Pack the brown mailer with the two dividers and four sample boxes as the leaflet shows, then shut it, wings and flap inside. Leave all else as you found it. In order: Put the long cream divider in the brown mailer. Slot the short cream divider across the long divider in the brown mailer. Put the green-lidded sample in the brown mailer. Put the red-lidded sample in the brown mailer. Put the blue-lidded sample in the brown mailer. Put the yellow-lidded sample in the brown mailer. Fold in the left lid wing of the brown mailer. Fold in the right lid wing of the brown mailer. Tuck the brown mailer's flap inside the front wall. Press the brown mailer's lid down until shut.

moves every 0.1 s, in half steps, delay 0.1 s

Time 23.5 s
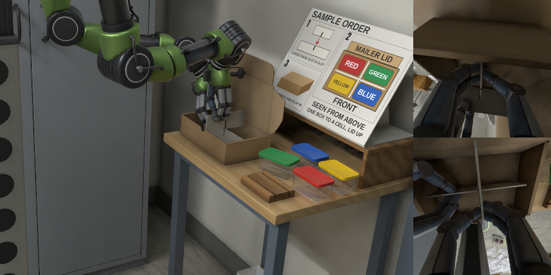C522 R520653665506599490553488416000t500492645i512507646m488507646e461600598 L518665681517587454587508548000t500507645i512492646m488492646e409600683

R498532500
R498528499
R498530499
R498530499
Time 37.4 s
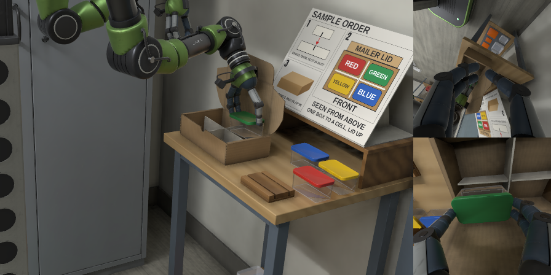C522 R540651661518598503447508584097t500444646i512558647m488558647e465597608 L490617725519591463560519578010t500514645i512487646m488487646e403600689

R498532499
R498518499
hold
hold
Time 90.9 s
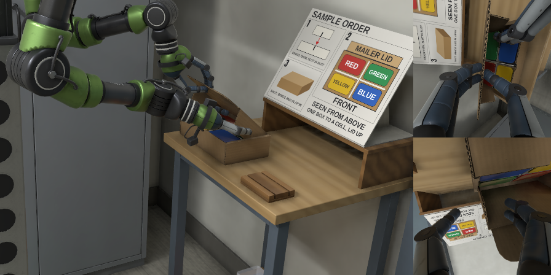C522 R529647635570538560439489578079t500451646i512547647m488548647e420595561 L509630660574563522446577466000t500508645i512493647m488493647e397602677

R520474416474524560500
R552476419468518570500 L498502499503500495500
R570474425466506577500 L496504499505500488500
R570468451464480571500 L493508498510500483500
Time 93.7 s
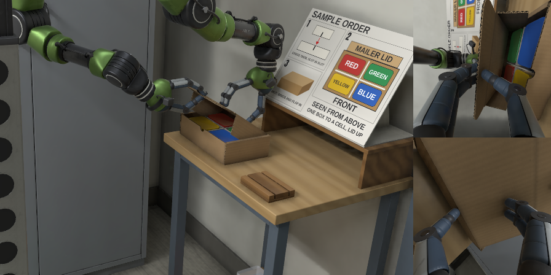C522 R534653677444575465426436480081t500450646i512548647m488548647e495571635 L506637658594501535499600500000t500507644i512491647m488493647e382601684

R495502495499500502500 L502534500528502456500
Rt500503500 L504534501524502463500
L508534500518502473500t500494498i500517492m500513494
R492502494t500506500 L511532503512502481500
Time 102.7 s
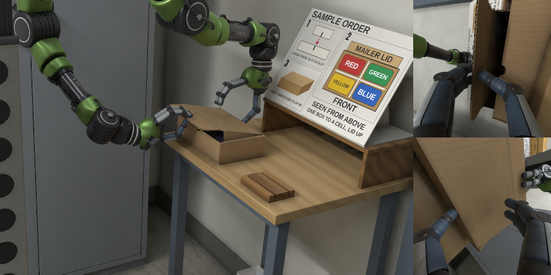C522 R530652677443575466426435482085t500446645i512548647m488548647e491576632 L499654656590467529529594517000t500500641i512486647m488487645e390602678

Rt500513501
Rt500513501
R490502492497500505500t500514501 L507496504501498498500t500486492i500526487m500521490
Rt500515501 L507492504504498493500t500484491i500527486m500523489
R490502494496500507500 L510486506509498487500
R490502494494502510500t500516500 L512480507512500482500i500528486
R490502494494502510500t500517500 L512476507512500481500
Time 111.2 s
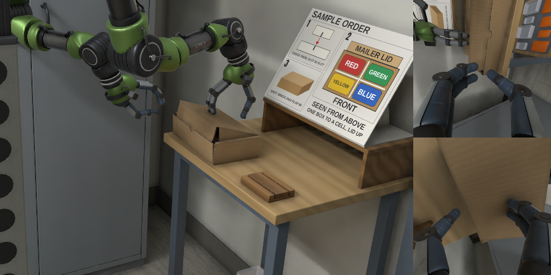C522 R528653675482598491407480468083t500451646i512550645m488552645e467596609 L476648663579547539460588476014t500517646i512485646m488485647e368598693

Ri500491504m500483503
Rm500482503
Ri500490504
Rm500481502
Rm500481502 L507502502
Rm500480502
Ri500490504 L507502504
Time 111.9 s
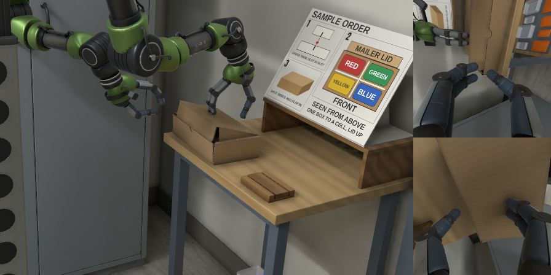C522 R528653675482598490407480468082t500451646i512549646m488551646e467596609 L476648663579547539460588476014t500517646i512485646m488485647e368598693

Ri500490503m500480501
Rm500479501
Ri500490503
hold
R492550494505504486500i500490503m500479501 L506502500
R490548494500504494500m500478500 L520512491
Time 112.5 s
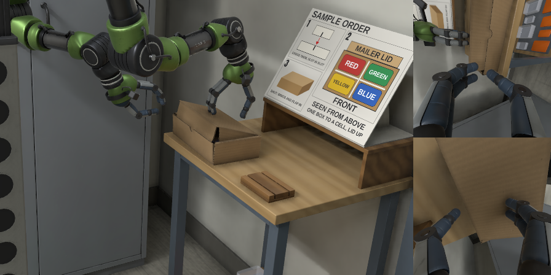C522 R527653675482598490407480468081t500451646i512549646m488550647e467596609 L476648663579547539460588476014t500517646i512485646m488485647e368598693

R491544496496504501500i500490503 L536522480
R493540496492504508500 L556534467499500502500
R491534498490504511500 L566542460
R491526498489504513500m500492500 L575546460
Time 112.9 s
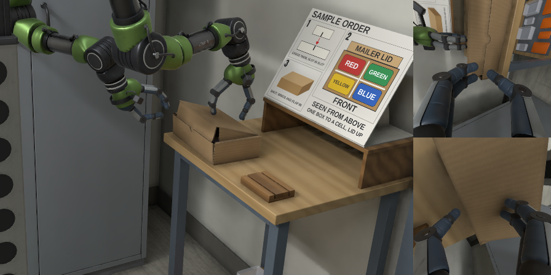C522 R527653675476596486409473469074t500451646i512547647m488538647e469595612 L481651661579547539460588476014t500517646i512485646m488485647e372600690

R489520499489504513500m500496501 L572544465499500502500
R489516499492504508500i500492501m500498501 L562536482
R489514499497502503500i500494500m500501501 L549526498
Rm500505501 L537514509
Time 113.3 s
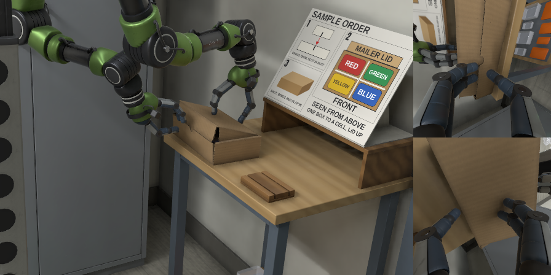C522 R527654675466592480412461473072t500451646i512545649m488535647e474592617 L493658655579548539459588476014t500517646i512485646m488485647e384602682

R489512499i500496499m500507501 L529506515
R489512497i500498499m500510501 L524502514
R491508496i500503499m500511501 L520502514
R491504496500500494500i500506499m500511500 L517502510m500497501
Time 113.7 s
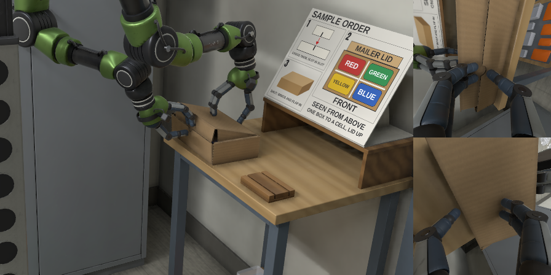C522 R526656675465591480412460473071t500451646i512541648m488539647e474592616 L498660657578548539458587475013t500517646i512486646m488488646e387602680

R493506496502500493500i500506499m500509500 L513502509i500498501
R493506496502500493500m500507499 L508502506m500495502
R493506496502500493500 L505504503m500494503
R493508496502500493500t500502500 Lt500499500i500496502m500493503
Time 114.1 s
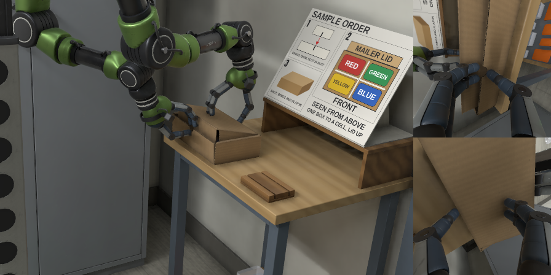C522 R526656675468593481411463473081t500449646i512547647m488548647e472593615 L500660658578548539458587475011t500517646i512487646m488489645e388602679

R493508496504500493500t500502500i500499500m500501500 Lm500492503
Rt500506500i500496500m500495500 L502500500i500496502
Rt500511500i500492500m500491500 Lm500491503
Rt500513500i500491500m500489500 Li500495502
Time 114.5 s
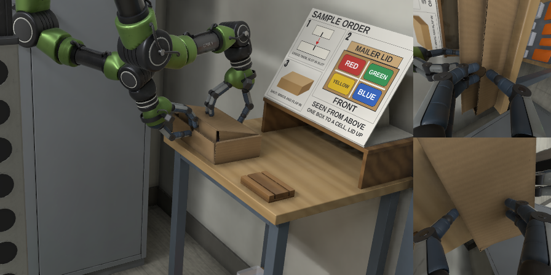C522 R526656675471594483410467472083t500449645i512547646m488550646e470594614 L500661658578549539458587475011t500516646i512487646m488488646e389602679

Rt500511500i500492500m500491500 Lm500490503
Rt500508500i500495500m500495500 Li500495502
Rt500506501i500498501m500497501 Li500494502m500489503
Rt500504501i500500501m500499501 L498496499
R495508495499500496500t500503501m500500501 L490494492m500488503
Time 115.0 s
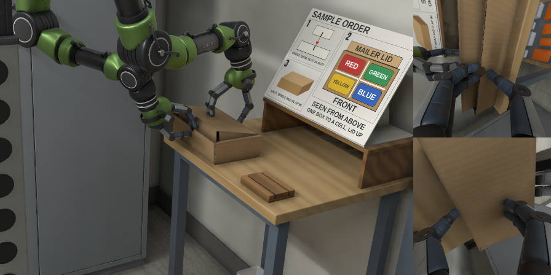C522 R526656675471594483410467472079t500449645i512545646m488547646e470594613 L500661658578549539458587475012t500516646i512486647m488487646e389602679

R495508495500500494500t500502500i500501500 L479490489i500494501
R495510495504500491500 L466488488m500490502
R495510495507500488500t500503500i500499500 L452484491i500499500
R495510497510500483500 L439482497i500503499m500499500
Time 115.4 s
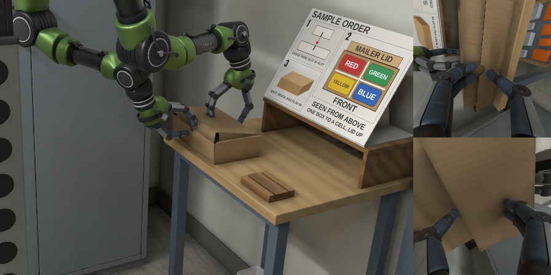C522 R526656675473595484409469472080t500450646i512546647m488548646e469595613 L498660657578548539458588475018t500516646i512481648m488479648e387602680

R495510497510500481500m500498500 L435476504i500504499m500506499
R493510498510500481500 L431472513m500508498
R493510498510500483500t500501500i500499500 L436468523
R495510497509500485500 L437466528m500504499
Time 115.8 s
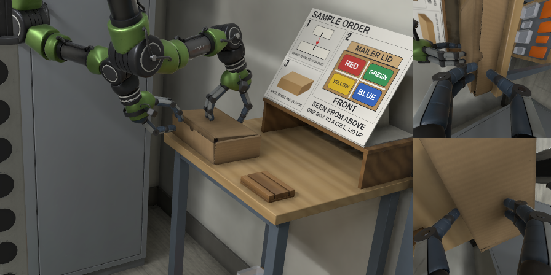C522 R525658675481598489407479471079t500451646i512545647m488549646e465597609 L488656657578548539458587475016t500516646i512484647m488481648e379601685

R495508497507500488500 L444466531
Ri500501500m500499500 L452470529
L464476521
L478486512
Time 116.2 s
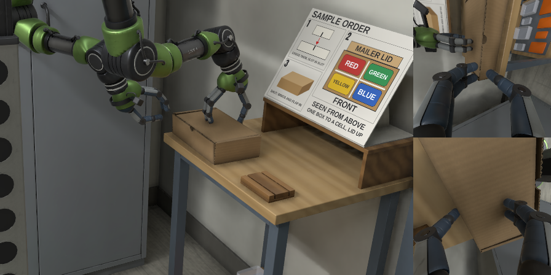C522 R525659675488599493406486470079t500451646i512545646m488548646e462598605 L478651662579549539458587475014t500516646i512484647m488485647e370599692

hold
hold
hold
hold
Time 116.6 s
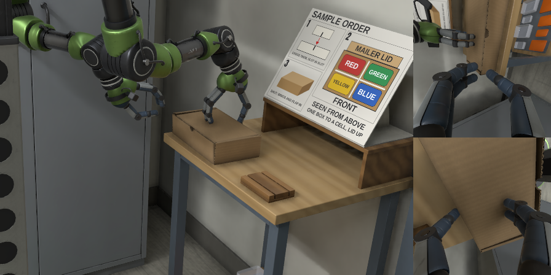C522 R525659675488599493406486470079t500451646i512545646m488548646e462598605 L476649664578548539458587475014t500516646i512484647m488485647e368598693

hold
L498500499
L495500497
Rt500500499
L495498497
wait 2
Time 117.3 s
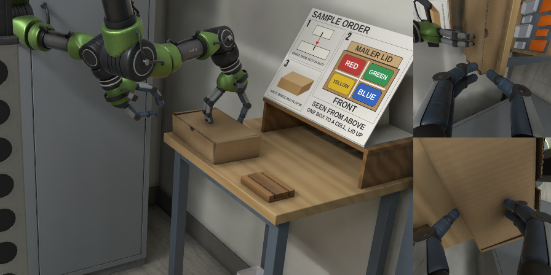C522 R525659675488599493406486470079t500450645i512545646m488548646e462598605 L475649663578548539458588475014t500516646i512484647m488485647e367598694

Rt500502500i500499500m500498500
Rt500502501
R498490499 L489492507t500509500i500492500m500491500
R500472498 L475478523t500517500i500484500m500483500
R502446491501502496500 L457460542t500524500i500477500m500476500
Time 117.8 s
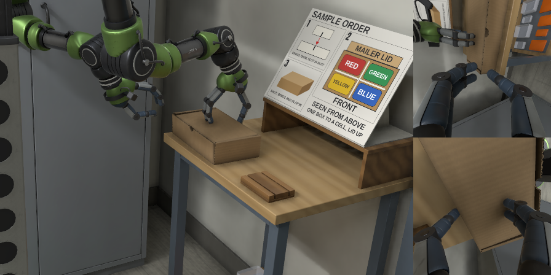C522 R525658675488599493406486470078t500451646i512545646m488547646e462598605 L475649664578548539458587475022t500520646i512481647m488481647e367598694

R507422478502502493500t500499500i500503501m500501501 L442446558t500526500i500473500m500473500
R511414448507506488500t500499500 L437442561t500526499i500474499m500474499
R518416415512510482500i500503500 L440446556i500482499m500482499
R521424389515512478500 L455460540t500509499
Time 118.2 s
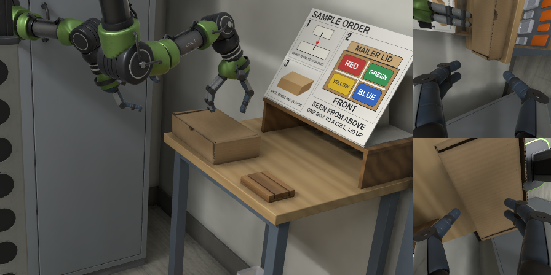C522 R527647670492600496405491471079t500451646i512547647m488548647e460599602 L466641673578549538458587475083t500551646i512451647m488451647e357594698

R526428376516514475500 L475476523m500496500
R525434378514512476500
R522444391513512478500
R515458422508508483500
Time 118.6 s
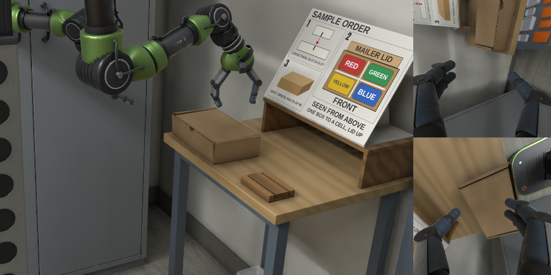C522 R531635651506600505403507478080t500451646i512548647m488548647e451602589 L462637677578548539458587475094t500556645i512445647m488444646e349591700

R507476455503506489500
hold
hold
hold
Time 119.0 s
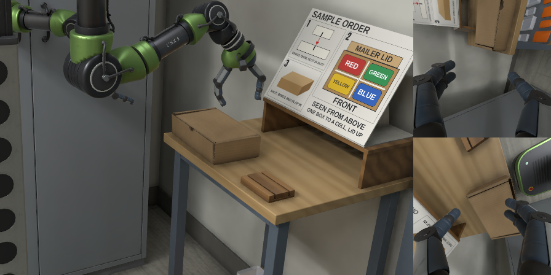C522 R532631644512599507403513482080t500451646i512548647m488548647e445602584 L462637677578548539458588475094t500556645i512445647m488444646e349590700

hold
hold
hold
R500502498
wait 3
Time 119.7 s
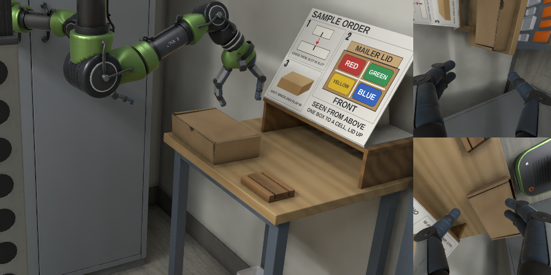C522 R532631644512599507403513482080t500451646i512548647m488548647e445602584 L462637677578548539458588475094t500556645i512445647m488444647e349591700

hold
hold
hold
hold
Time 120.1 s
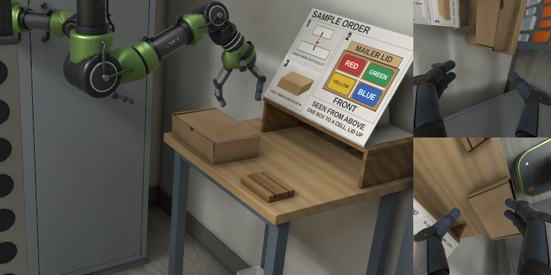C522 R533631644512599507403513482080t500451646i512548647m488548647e445602584 L462637677578548539458588475094t500556645i512445647m488444646e349591700

hold
hold
hold
hold
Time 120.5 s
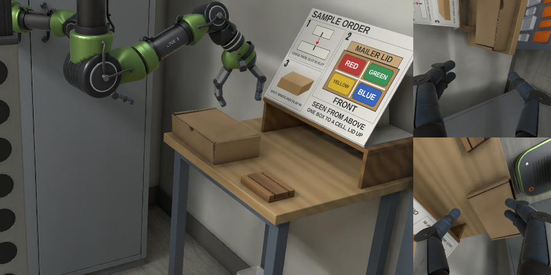C522 R533631644512599507403513482080t500451646i512548647m488548647e445602584 L462637677578548539458588475094t500556645i512445647m488444647e349591700

done
